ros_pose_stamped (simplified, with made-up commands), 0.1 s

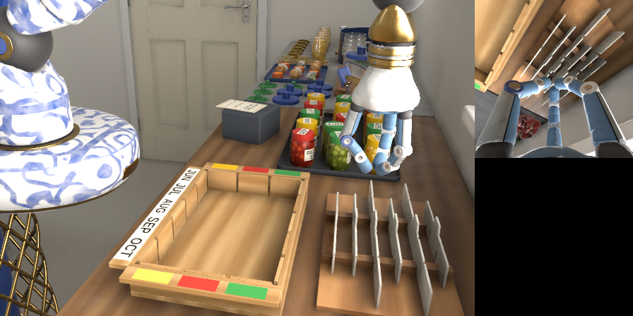R 659 -24 146, 0 0 -100, 98 20 0, 6, tips 0 -14 145, 8 5 143, -8 5 143. Base. Camera 611 -691 427, -22 89 -39, 97 24 0
pose: {position: {x: 0.6589, y: -0.0236, z: 0.1459}, orientation: {x: -0.632, y: -0.775, z: 0.000, w: 0.000}}
gripper: {position: 0.0060}
thumb: {thumb_x: 0.0000, thumb_y: -0.0142, thumb_z: 0.1447}
index: {index_x: 0.0082, index_y: 0.0048, index_z: 0.1434}
middle: {middle_x: -0.0080, middle_y: 0.0047, middle_z: 0.1434}
base: {forward: 0.0000, left: 0.0000, turn_left: 0.000}

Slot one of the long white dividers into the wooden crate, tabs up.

pose: {position: {x: 0.6709, y: -0.0206, z: 0.1126}, orientation: {x: -0.675, y: -0.738, z: -0.004, w: -0.002}}
gripper: {position: 0.0176}
thumb: {thumb_x: 0.0000, thumb_y: -0.0173, thumb_z: 0.1471}
index: {index_x: 0.0148, index_y: 0.0083, index_z: 0.1468}
middle: {middle_x: -0.0146, middle_y: 0.0082, middle_z: 0.1468}
base: {forward: 0.0000, left: -0.0001, turn_left: 0.000}
